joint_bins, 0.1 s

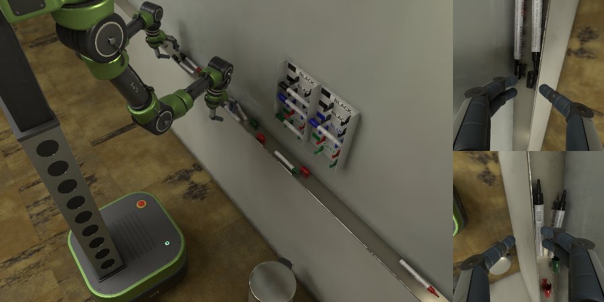R joints -19 13 78 6 -106 20, 544 -71 22, 39 0 -92, 92 -1 39, 42, tips 0 -30 145, 12 28 146, -12 29 146. L joints 24 11 83 -3 -100 -25, 559 407 45, 55 0 -84, -84 0 -55, 34, tips 0 26 145, 12 -25 147, -12 -25 147. Torso joints 704. Base. Camera -121 -1077 1153, 36 55 -75, 82 -57 -2

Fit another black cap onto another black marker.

129 130 126 128 128 127 84 128 128 128 128 130 128 128 129 129 128 128 128 128 128 128 70 128 128 128 128 128 128 128 128 128 128 128 128 128
